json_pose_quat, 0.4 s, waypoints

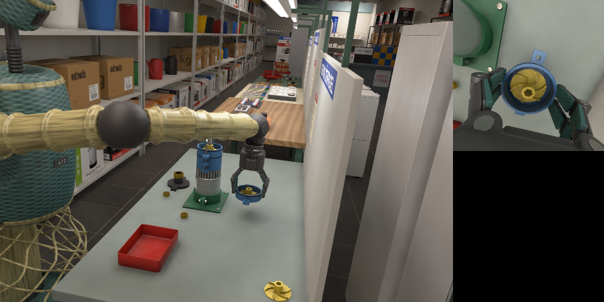R 785 241 836, 0 0 -100, 99 14 0, 89. Base. Camera 1058 -873 1359, -30 90 -32, 94 33 7
{"arm": {"position": [0.785, 0.241, 0.836], "rotation": [0.000, -0.654, -0.756, 0.002], "gripper": 0.089}, "base": [0.000, 0.000, 0.000]}

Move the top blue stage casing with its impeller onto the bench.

{"arm": {"position": [0.787, 0.240, 0.769], "rotation": [-0.001, -0.655, -0.756, 0.001], "gripper": 0.075}}
